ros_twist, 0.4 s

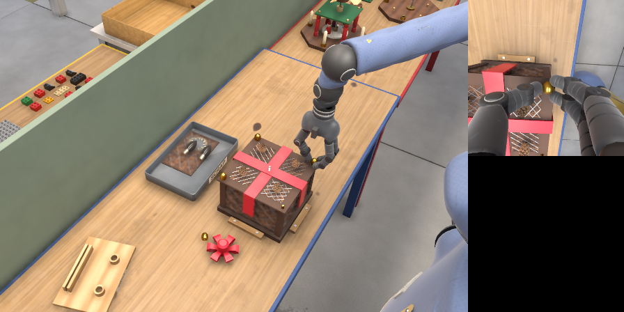R 546 -406 177, -1 1 -100, -99 -10 1, 11, tips 0 -17 176, 15 16 178, -15 16 178. Base. Camera 172 504 1161, 41 -56 -72, -79 -61 2

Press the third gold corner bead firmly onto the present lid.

twist: {linear: {x: -0.003, y: 0.000, z: 0.034}, angular: {x: 0.00, y: 0.00, z: 0.00}}
gripper: {position: 0.022}
thumb: {thumb_x: 0.000, thumb_y: -0.011, thumb_z: 0.000}
index: {index_x: 0.000, index_y: 0.011, index_z: 0.000}
middle: {middle_x: 0.000, middle_y: 0.009, middle_z: 0.000}
cmd_vel: {linear: {x: 0.000, y: 0.000}, angular: {z: 0.000}}
